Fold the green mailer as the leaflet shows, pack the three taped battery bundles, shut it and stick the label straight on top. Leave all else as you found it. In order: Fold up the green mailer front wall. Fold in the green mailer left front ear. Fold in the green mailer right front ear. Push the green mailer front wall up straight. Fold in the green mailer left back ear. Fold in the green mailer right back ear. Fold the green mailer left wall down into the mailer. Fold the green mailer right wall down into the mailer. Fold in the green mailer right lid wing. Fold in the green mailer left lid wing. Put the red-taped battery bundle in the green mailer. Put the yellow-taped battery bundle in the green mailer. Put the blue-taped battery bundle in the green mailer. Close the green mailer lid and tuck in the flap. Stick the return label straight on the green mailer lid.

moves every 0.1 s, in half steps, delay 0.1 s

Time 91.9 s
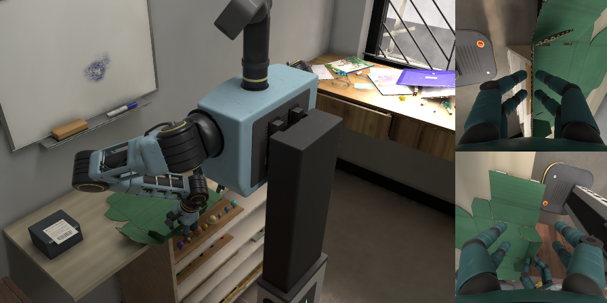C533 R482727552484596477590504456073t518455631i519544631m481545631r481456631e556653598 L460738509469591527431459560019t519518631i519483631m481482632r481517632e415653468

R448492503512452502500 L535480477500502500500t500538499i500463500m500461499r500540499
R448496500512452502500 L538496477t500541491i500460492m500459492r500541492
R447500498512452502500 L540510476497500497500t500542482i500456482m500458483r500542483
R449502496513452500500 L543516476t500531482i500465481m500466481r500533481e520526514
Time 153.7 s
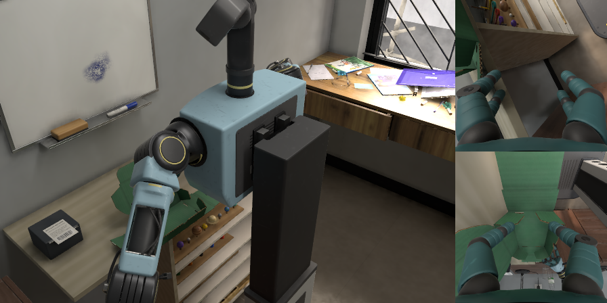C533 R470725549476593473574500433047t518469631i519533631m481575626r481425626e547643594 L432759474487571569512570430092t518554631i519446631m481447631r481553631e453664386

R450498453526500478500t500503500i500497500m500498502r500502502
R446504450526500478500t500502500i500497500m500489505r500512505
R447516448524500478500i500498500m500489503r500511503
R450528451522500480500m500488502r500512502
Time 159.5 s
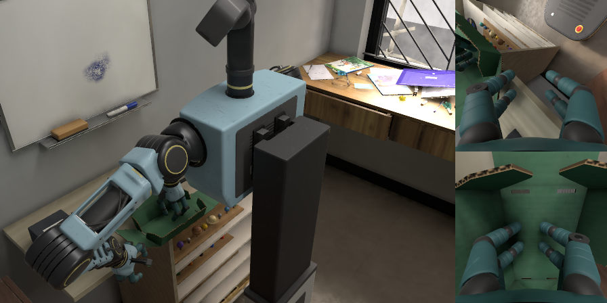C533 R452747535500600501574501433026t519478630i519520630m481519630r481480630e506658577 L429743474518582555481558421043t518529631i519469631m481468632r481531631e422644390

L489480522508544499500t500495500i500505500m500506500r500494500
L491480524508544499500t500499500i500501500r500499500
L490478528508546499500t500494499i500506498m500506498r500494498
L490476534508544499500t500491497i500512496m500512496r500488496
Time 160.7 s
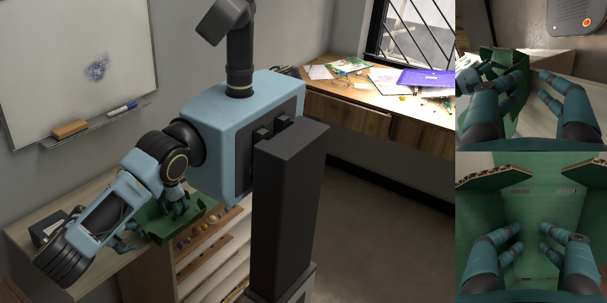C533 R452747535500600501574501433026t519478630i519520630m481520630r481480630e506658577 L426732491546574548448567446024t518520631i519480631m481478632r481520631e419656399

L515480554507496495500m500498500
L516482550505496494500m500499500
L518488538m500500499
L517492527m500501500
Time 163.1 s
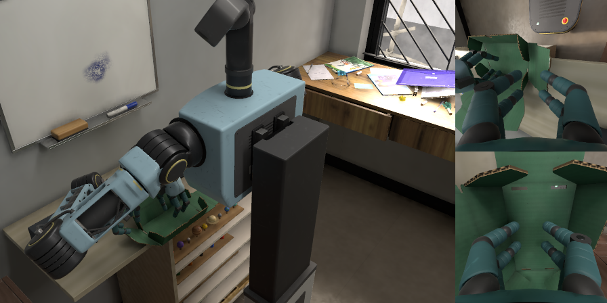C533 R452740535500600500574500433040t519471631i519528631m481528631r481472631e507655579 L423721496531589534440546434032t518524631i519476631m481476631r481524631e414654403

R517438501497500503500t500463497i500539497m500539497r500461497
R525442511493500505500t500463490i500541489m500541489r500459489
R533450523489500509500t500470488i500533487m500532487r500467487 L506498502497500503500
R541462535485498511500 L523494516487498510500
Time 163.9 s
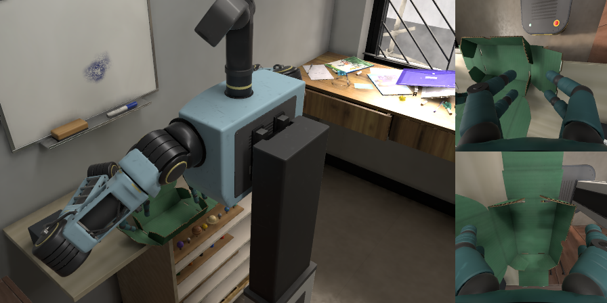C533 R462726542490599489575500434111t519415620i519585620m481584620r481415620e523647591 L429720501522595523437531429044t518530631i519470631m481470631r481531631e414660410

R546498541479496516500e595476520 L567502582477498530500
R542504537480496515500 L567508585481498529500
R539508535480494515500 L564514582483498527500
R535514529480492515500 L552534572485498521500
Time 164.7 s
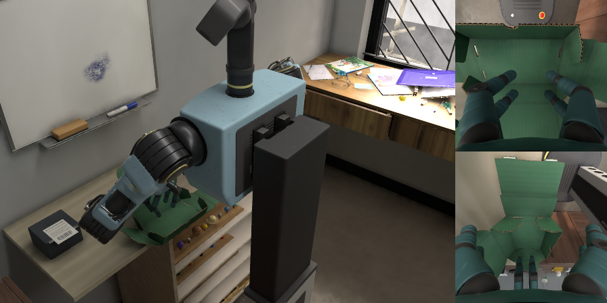C533 R474729553475591466579499439111t519414620i519585620m481586619r481415619e550642594 L445731524496600503434500425044t518530631i519470631m481470631r481531631e422677449

R527524520480490515500 L489588507
R526524522482490516500 L493574502
R526526522483490514500 L494556501
R523528522481490513500 L497534497
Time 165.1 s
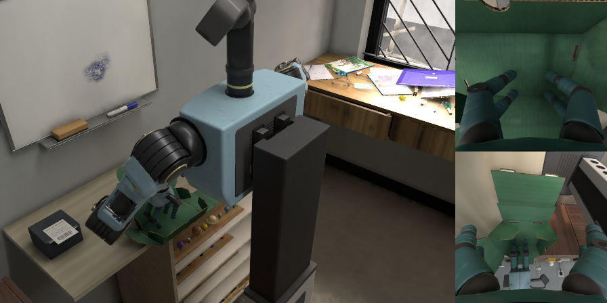C533 R478732557470584454583499444111t519414620i519585620m481586619r481415619e556643593 L443745526496600503434499425044t518530631i519470631m481470631r481531631e426679451

R519530524481492513500
R507536526483492514500
R493542528484492513500 Li500499501
R475544524
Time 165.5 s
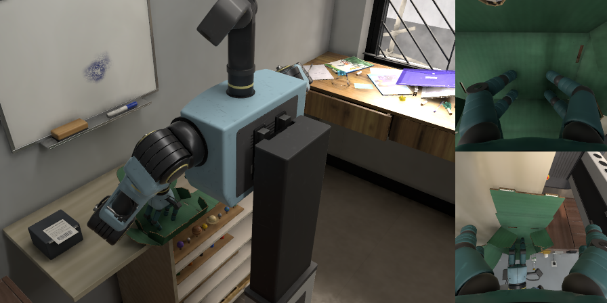C533 R481738561467576444585499448111t519414620i519585619m481586619r481415619e558646591 L443746526496600503434500425044t518531631i519470630m481470631r481531631e426679451

R464544515
R459534497499500502500
R460522479 Li500498501
R463512464
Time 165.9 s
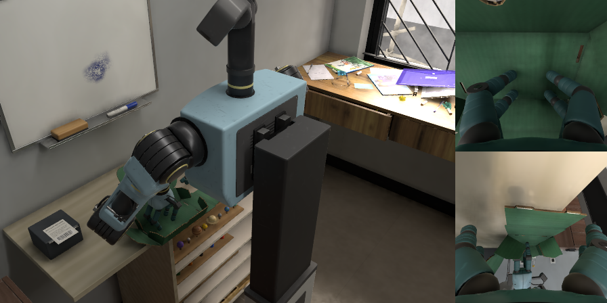C533 R475744563466573441586499450111t519414620i519585619m481586619r481415619e552653590 L443746526497600503434500425044t518531631i519470631m481470631r481531631e426679451

R466506456 Lt500499501
R472502453 Li500498502
R480500452
R499498452502506501500
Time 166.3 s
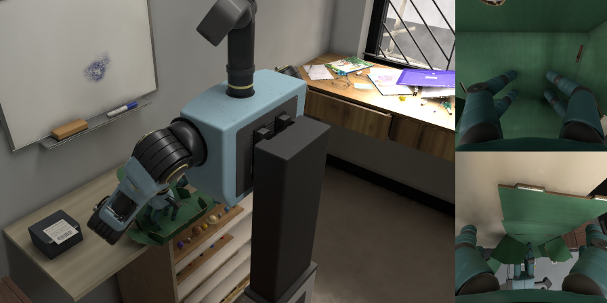C533 R470746556466573441586500449111t519414620i519585619m481586619r481415619e547655589 L443746526497600503434500425044t519530631i519470631m481470631r481531631e426679451

R510498454500514500500
R511498459500526500500
R501500462500534500500r500502501 Li500497501
R496500473500528500500e502490504
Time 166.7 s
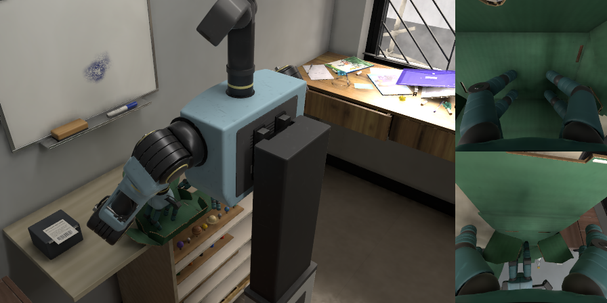C533 R471745549460573445581500441111t519414620i519585619m481586619r481413618e549655589 L443746526497600503434500425044t519531631i519471631m481470631r481531631e426679451

R496498483r500503502
hold
hold
hold
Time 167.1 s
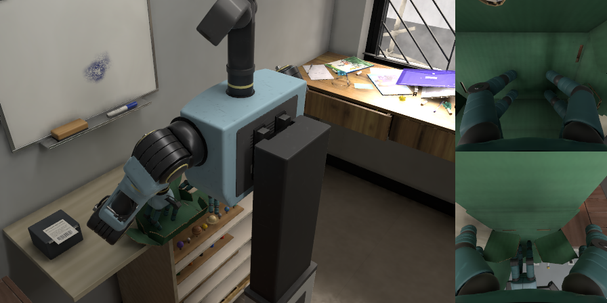C533 R470745547455573449575500433111t519414620i519585619m481586619r481414618e549653590 L443746526497600503434500425044t519530631i519470631m481470631r481531631e426679451

R497498497499498502500t500504502i500496502m500495503r500501501 Li500496501
R494496498497498503500t500509505r500501500
R493496499497498503500t500503501i500496502r500501500
R492496501496500505500t500503501i500496502m500501499r500501500
R490496499496498505500t500503502i500496503r500499500
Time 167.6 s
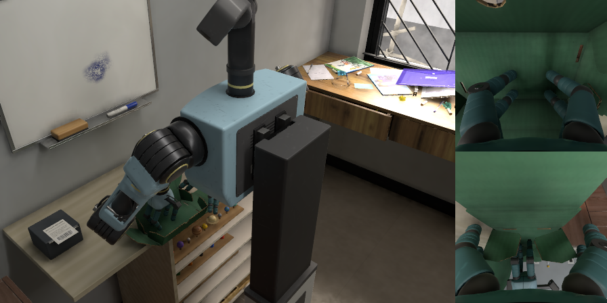C533 R470745547454572448575500433111t519421623i519582621m481583621r481414619e550654590 L443746526497600503434500425044t519530631i519470631m481470631r481531631e426679451

R490494499496498505500t500501501i500499500m500500499r500501501
R491494498496498505500t500505503i500493504m500491505r500509505
R493494499496500505500t500513505i500481508m500479510r500522511 Li500495500
R494494498t500521507i500468510m500467512r500533513
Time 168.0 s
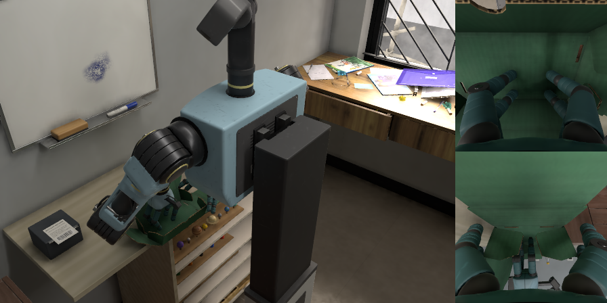C533 R469744547452569446575500434111t519422624i519579623m481582621r481415620e551655589 L443746526497600503434500425044t519530631i519470631m481470631r481531631e426679451

Rt500517505i500473508m500472510r500528511 L499514494
Rt500495500i500507499m500499502r500504504 Li500495501
Rt500484495i500522493m500513496r500494498
Ri500526490m500516494r500492497 Li500494501
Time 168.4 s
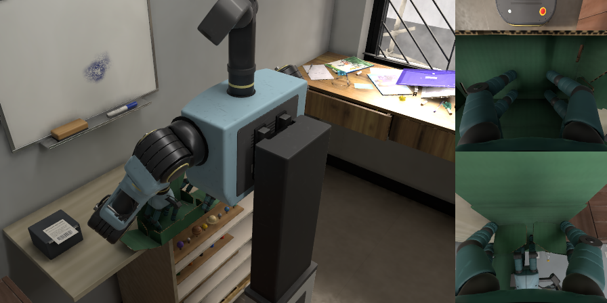C533 R469743548451568445574500433098t519439630i519554632m481565629r481430627e552656588 L443746526496600502434499425044t519531631i519471630m481470631r481531631e426679451

R495502493501498498500i500514493m500513494r500495497
Ri500505497m500508495
Rm500504497 Li500494502
R497498497m500501499
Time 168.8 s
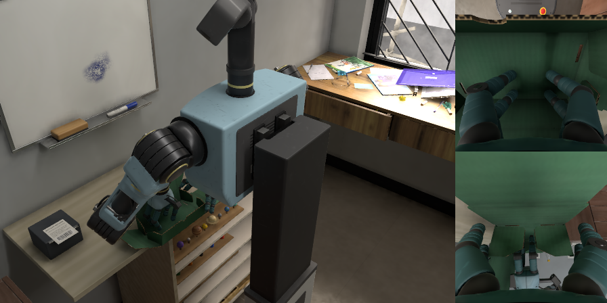C533 R468744547451568445574500433111t519424625i519577624m481581623r481420623e551656588 L443746526496600503434499425044t519530631i519470631m481470631r481531631e426679451

Rm500496502r500502501
Rm500494503r500503501
R498498499m500493504r500504502 L504492493
R500498500m500494503r500504502 L507452488
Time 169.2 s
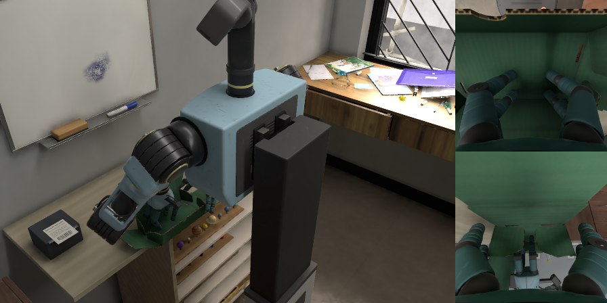C533 R468744547451568445574499433111t519424625i519577624m481581622r481420623e551656588 L443746526496600503434500425044t519530631i519470631m481470631r481531631e426679451

Rm500494503 L507416480503500500500e473484483
R503500500m500496502r500503502 L500392469505500497500i500501500
Rr500503502 L482404446508500491500t500501500i500504499
L458430423511500483500i500505499
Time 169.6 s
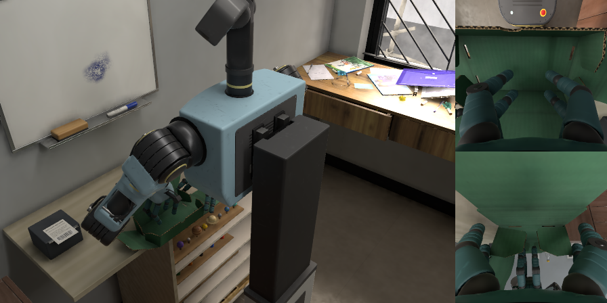C533 R468744548452568445575500434111t519424625i519577624m481576625r481423624e551656588 L444736524497600505434501425049t519530632i519465632m481470631r481531631e423678448

L439454405515500479500
L428468393518500476500
Rm500499501 L423476389519500474500
L420482389522502474500
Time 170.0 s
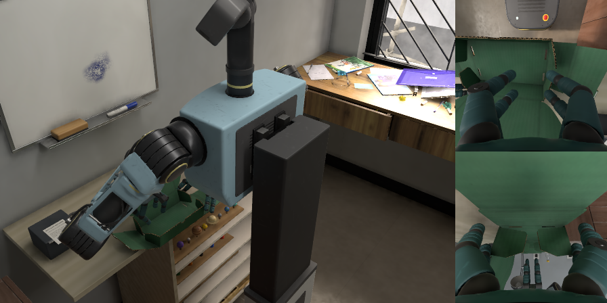C533 R468744548452568445575500434111t519424625i519577624m481576625r481424625e551656588 L436726511507599513435514425045t519531632i519469632m481470631r481531631e416671429

Rm500500501 L421492395526502472500
Rm500499500 L420508402530502470500
Rm500500499 L419522409533500470500
Rr500501500 L419530416533498470500
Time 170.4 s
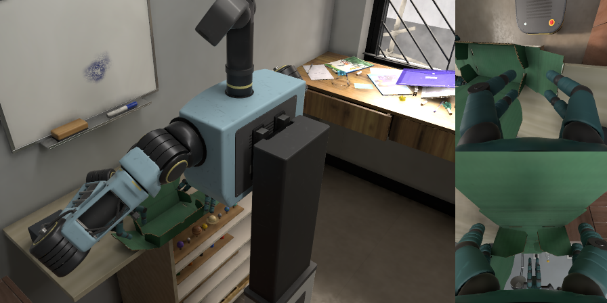C533 R468744548452568445575500434111t519424625i519577624m481576625r481424625e551656588 L424725494523594525438534429045t519531632i519470631m481470631r481531631e414655405

L427546431533498473500
L446572452535498474500
Rr500499500 L471576473528498479500
Rm500500501 L490556487519498487500
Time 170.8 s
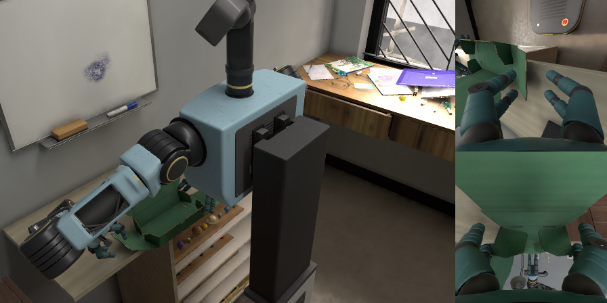C533 R468744547452568445575500434111t519424625i519577624m481577624r481424625e551656588 L412732482538582542446557438045t519531632i519470631m481470631r481531631e416648398

hold
hold
Rm500499501 L503500500
hold
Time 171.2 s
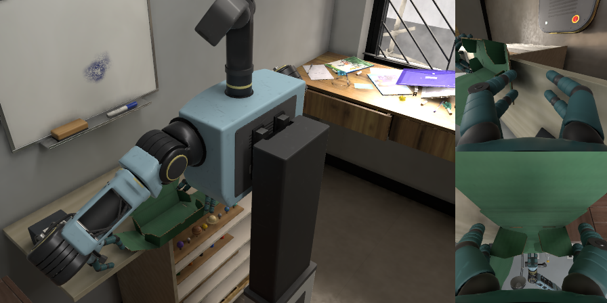C533 R468744548452568445575500434111t519424625i519577624m481578624r481423625e551656588 L411739481542576549450565442044t519531632i519470631m481470631r481531631e418653399

Rm500498501 L502502501t500494500i500505500m500505500r500494500
L507510511499504502500r500489500
Rr500502501 L515518520499506502500t500494500i500505500m500505500
Rr500502501 L523506529t500494500i500505500m500505500r500495500
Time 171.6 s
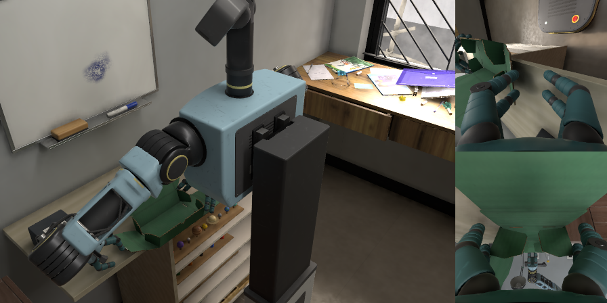C533 R468744547452568445575500434111t519424625i519577624m481577625r481423625e551656588 L411740482543577548449564443036t519526632i519474631m481473631r481525631e418653399

Rr500502500 L528488532501502498500t500495500i500505500m500505500r500497500
L530472533t500498500i500501500m500501500r500499500
L533466533504500498500t500495498i500507498m500507498r500492498
Rm500498501 L533464533t500499500i500501500m500503500r500499500
